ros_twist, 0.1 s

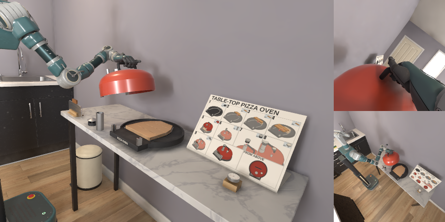R 560 -419 1188, 7 -58 -81, 4 -81 58, 0, tips 54 100 78, 22 51 81, 5 53 82, -12 49 79, -29 47 76. Base. Camera -245 -1307 1284, 77 58 -26, 62 -78 9

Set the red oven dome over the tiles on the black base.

twist: {linear: {x: 0.001, y: 0.004, z: 0.001}, angular: {x: 0.00, y: 0.00, z: 0.00}}
gripper: {position: 0.000}
thumb: {thumb_x: 0.000, thumb_y: 0.000, thumb_z: 0.000}
index: {index_x: 0.000, index_y: 0.000, index_z: 0.000}
middle: {middle_x: 0.000, middle_y: 0.000, middle_z: 0.000}
ring: {ring_x: 0.000, ring_y: 0.000, ring_z: 0.000}
little: {little_x: 0.000, little_y: 0.000, little_z: 0.000}
cmd_vel: {linear: {x: -0.102, y: -0.229}, angular: {z: 0.09}}
